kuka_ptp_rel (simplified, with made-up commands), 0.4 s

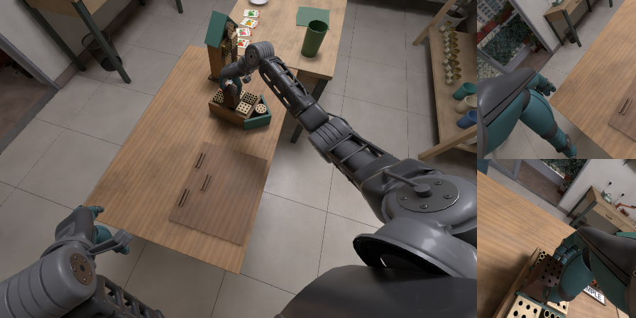R joints 33 33 -4 67 47 -67 -28, 655 -453 159, 1 0 -100, 96 28 1, 49, tips 15 10 124, 23 74 126, 6 74 126, -10 43 55. L joints 15 -3 -19 136 -11 -115 12, 439 130 318, 0 0 -100, -100 0 0, 96, tips 15 12 123, 21 -106 124, 4 -106 125, -13 -107 122. Torso joints 412. Base. Camera 202 -43 794, 29 -30 -91, -71 -70 0

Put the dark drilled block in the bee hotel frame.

R: PTP_REL {A1 -0.11, A2 -0.40, A3 -0.16, A4 -1.21, A5 0.02, A6 1.14, A7 -0.74}
R: GRIP(33.9)
